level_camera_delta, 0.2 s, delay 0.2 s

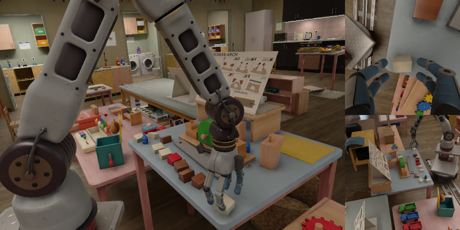R 110 422 529, -1 100 0, 68 0 73, 62, tips 18 -39 146, 18 39 146, -18 39 146, -18 -39 146. Base. Camera 472, -3 31 95, 100 9 0

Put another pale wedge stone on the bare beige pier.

R500526499500499500487t500507500i500493500m500492500r500508500 B500500500
